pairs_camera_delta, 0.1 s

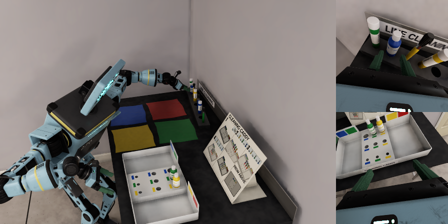R -271 337 1485, 77 46 44, 17 51 -84, 110. L 150 -184 2453, 78 32 54, 35 49 -80, 46. Base. Camera 1216, -2 -85 -53

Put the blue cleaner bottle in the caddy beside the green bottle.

R: position x=+0 y=+0 z=+0 | L: position x=+3 y=+0 z=+2 | base forward=+0 left=+0 turn_left=+0.0
